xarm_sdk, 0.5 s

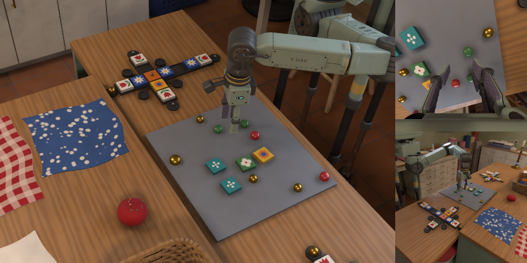R 642 40 64, 0 0 -100, -60 -80 0, 48. Camera 1446 625 1054, -52 -45 -73, -70 72 5
arm.set_servo_cartesian([642.2, 39.5, 64.2, 180.0, -0.3, -37.2])
arm.set_gripper_position(341)

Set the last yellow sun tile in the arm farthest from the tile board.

arm.set_servo_cartesian([640.1, 140.2, 58.0, 179.8, 0.0, -12.0])
